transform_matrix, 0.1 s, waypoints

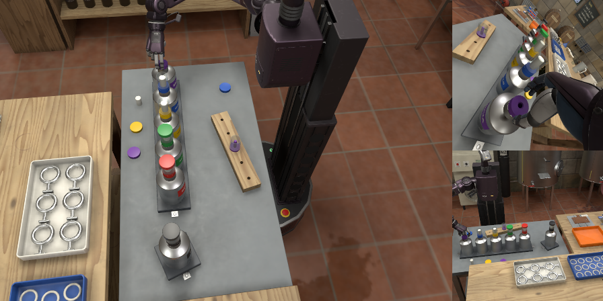R 446 -198 202, 0 0 -100, 18 98 0, 51, tips 13 7 105, 20 71 105, 6 71 106, -8 34 54, -18 33 47. Base. Camera 369 866 1250, -10 -52 -85, -99 12 4
matrix: -0.984 0.181 0.001 0.446 0.181 0.983 -0.002 -0.198 -0.001 -0.002 -1.000 0.202; gripper: 0.051; thumb: 0.013 0.007 0.105; index: 0.020 0.071 0.105; middle: 0.006 0.071 0.106; ring: -0.008 0.034 0.054; little: -0.018 0.033 0.047
base: 0.000 0.000 0.000

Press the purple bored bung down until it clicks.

matrix: -0.984 0.181 -0.001 0.451 0.181 0.984 -0.002 -0.173 0.001 -0.002 -1.000 0.203; thumb: 0.013 0.008 0.105; index: 0.020 0.072 0.105; ring: -0.008 0.034 0.055
